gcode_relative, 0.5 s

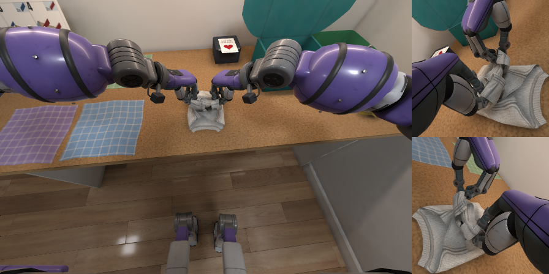R 503 -47 80, 7 8 -99, 67 74 10, 0, tips 16 42 122, 21 58 125, 4 56 124, -13 53 122. L 505 56 80, 7 -8 -99, -66 74 -11, 0, tips 16 -44 122, 21 -57 125, 4 -53 124, -12 -52 121. Base. Head 0 62. Camera 169 0 443, 47 0 -88, 0 -100 0

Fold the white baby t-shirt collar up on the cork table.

T1 G91 G1 X6.0 Y0.0 Z0.3 A0.0 B0.0 C0.0 S0.0
T2 G91 G1 X6.0 Y0.0 Z0.2 A0.0 B0.0 C0.0 S0.3
M100 (base) -7.9 0.0 0.0
